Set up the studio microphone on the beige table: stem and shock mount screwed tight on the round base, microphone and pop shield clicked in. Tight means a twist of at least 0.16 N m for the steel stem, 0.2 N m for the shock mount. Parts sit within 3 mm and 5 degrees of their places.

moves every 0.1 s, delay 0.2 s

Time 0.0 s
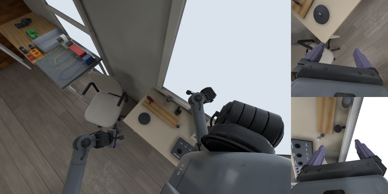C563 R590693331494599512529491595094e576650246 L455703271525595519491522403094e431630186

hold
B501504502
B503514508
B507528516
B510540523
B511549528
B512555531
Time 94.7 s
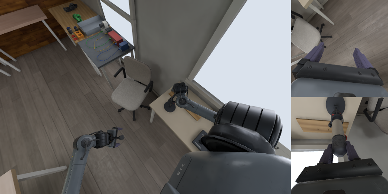C563 R566687354525589538417500556042e613637275 L454704274525595519489522403094e429631189

hold
hold
hold
R501499501
R501499501
hold
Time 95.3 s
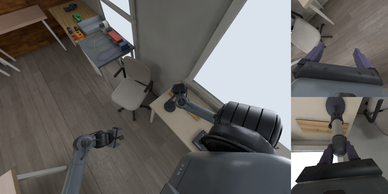C563 R565688354525589538416500555042e612638275 L454704274525595519489522403094e429631189

hold
R500506501
R499513501
R499517500
R500516500
R500512500
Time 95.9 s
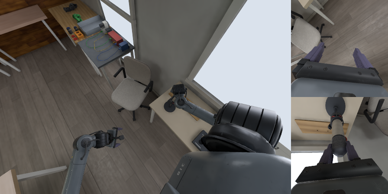C563 R565691355525589538416500555042e609640272 L454704274525595518489522403094e429631189

R500508500
R500506500
R500505500
hold
hold
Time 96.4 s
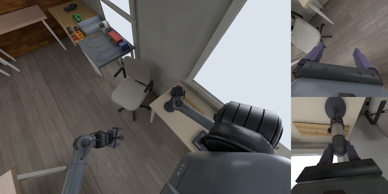C563 R566698355525589538416500555042e603644267 L454704274525595519489522403094e429631189

R500499500
hold
hold
hold
R500502500500500501500
R501504499
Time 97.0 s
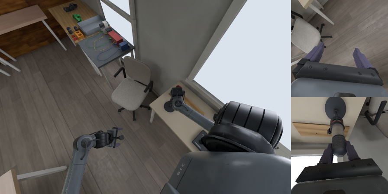C563 R565699355525589538416500555042e603644266 L454704274525595519489522403094e429631189

R500505499
R500506499
R500508499
R500510498
R499510498
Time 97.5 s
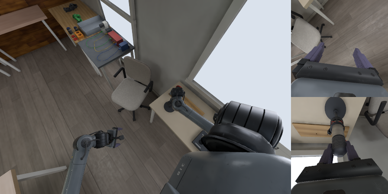C563 R566700355524589538416499555042e601645264 L454704274525595519489522403094e429631189

hold
hold
R499507498
R499504498
R500500499
R500498499
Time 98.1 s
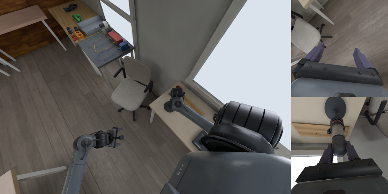C563 R566700355525589539416500555042e601645264 L454705274525595519490522403094e429631189

R499497500
hold
hold
R500499500
hold
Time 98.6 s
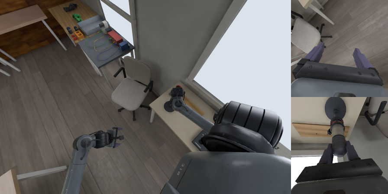C563 R566700355525589538416499555042e601645264 L454704274525595519490522403094e429631189

hold
hold
R500500500500500500519
hold
hold
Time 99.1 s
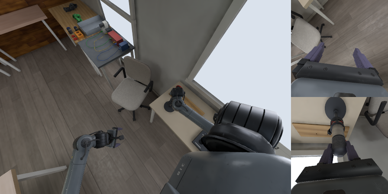C563 R566700355524589538416499555042e601645264 L454704274525595519489522403094e429631189

hold
hold
R500500500
hold
hold
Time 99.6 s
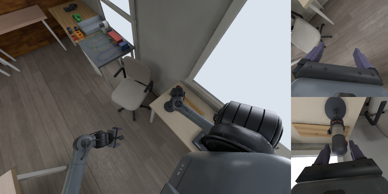C563 R566700355524589538416499555061e601645263 L454704274525595519490522403094e429631189

hold
hold
R499501499
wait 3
R498488496
R495476492500501501500
R497469491500505503500
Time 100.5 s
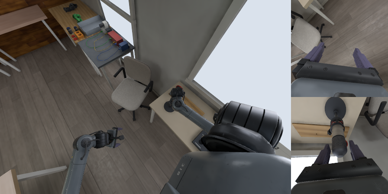C563 R565700354524589538416499555061e601645264 L454704274525595519489522403094e429631189

R500469493499512506493
R513484506496526509500
R527503522494540512487
R532514530497546516500
R532517532500547518481
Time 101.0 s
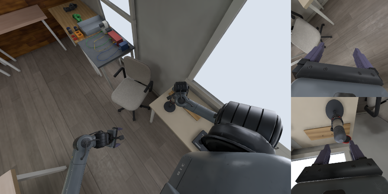C563 R568687354524593529436493577061e611638276 L454704274525595519490522403094e429631189

R529518530503543519500
R525517529506539519500
R521518523506534519496
R516517519506528519500
R513517516506525519496
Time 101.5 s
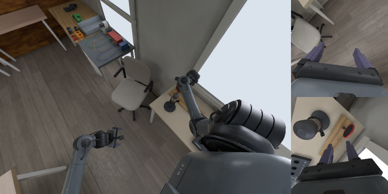C563 R584697370505598518517481597038e576652280 L454704274525595519490522403094e429631189

R512519515506524521500e446479542
R511520516506524523500e464473547
R508520516506521523500
R504519516507517523500
R499518514506511516500
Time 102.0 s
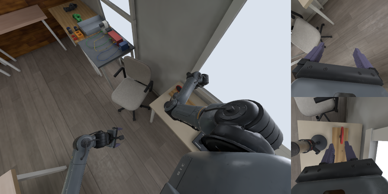C563 R591707380476591533566490575034e543643303 L454704274525595519490522403094e429631189

R496517511503506508500
R496512507
R499504503500501500500
R500500500
hold
